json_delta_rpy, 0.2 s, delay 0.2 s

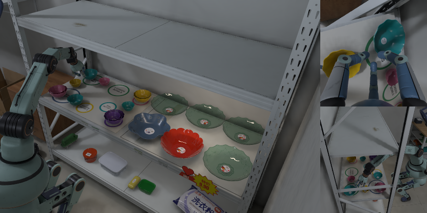R 708 328 77, 47 11 -88, 62 -75 24, 24, tips 0 -20 146, 17 10 146, -17 10 147. Base. Camera -516 -1087 1070, 70 42 -58, 53 -85 4

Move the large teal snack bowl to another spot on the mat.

{}
